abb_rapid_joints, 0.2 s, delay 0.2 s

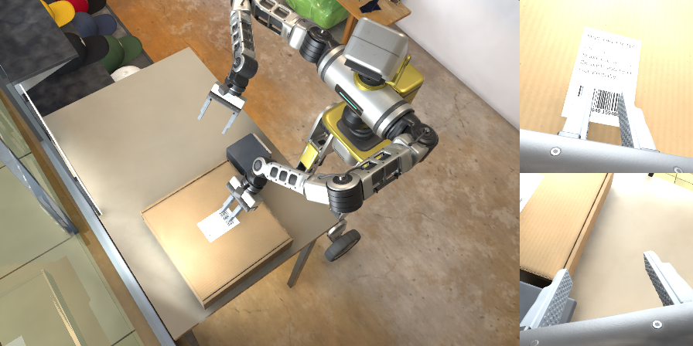R joints 107 78 -107 138 55 -60 -145, 436 -242 217, 69 14 -71, 47 -83 30, 78. L joints 100 5 -124 92 -130 61 109, 549 0 94, 68 1 -73, 2 -100 0, 27. Torso joints 457. Base. Camera 849 468 1403, -32 -35 -88, -80 59 5
T_ROB_R: MoveAbsJ [107.0,77.8,-107.0,138.1,54.5,-59.8,-145.1], vmax, fine, tool0;
T_ROB_R: g_MoveTo 78.4;
T_ROB_L: MoveAbsJ [100.2,5.1,-124.5,91.6,-129.5,60.7,108.7], vmax, fine, tool0;
T_ROB_L: g_MoveTo 26.9;
Set_torso [456.8];
Set_base [0.0,0.0,0.0];

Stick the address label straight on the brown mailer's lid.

T_ROB_R: MoveAbsJ [107.0,77.7,-107.0,137.9,54.6,-59.8,-145.2], vmax, fine, tool0;
T_ROB_L: MoveAbsJ [98.9,4.8,-124.9,90.9,-130.5,60.6,109.2], vmax, fine, tool0;
Set_base [-0.1,0.0,0.0];
